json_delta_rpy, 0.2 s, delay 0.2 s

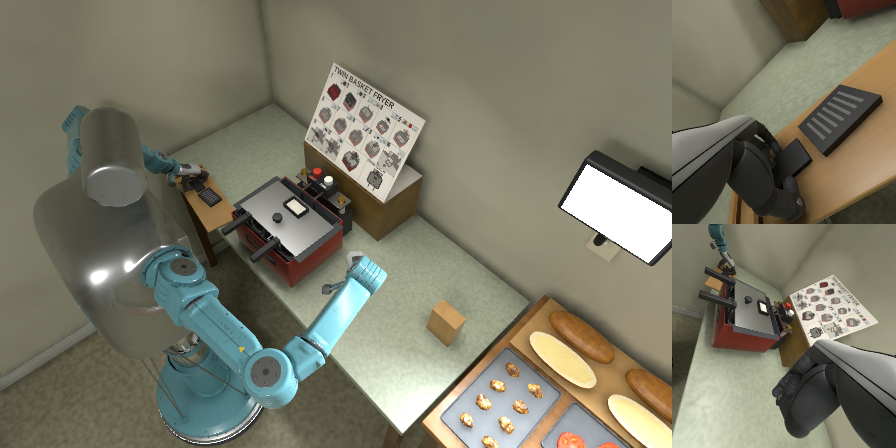R 402 -420 1132, 0 0 -100, 64 77 0, 0, tips 21 44 81, 17 48 124, 6 44 75. L 366 473 805, 0 0 -100, -100 0 0, 22, tips 16 -21 107, 16 -74 108, 6 -43 73. Base. Camera -28 -849 2139, 41 47 -78, 75 -66 -1

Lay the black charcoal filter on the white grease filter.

{"left": {"position": {"x": -0.2, "y": -0.1, "z": 3.3}, "grip": 0.07, "thumb": {"thumb_x": 0.8, "thumb_y": -1.1, "thumb_z": -0.2}, "index": {"index_x": 0.5, "index_y": 1.1, "index_z": 0.0}, "middle": {"middle_x": 0.0, "middle_y": -0.1, "middle_z": -2.7}}}
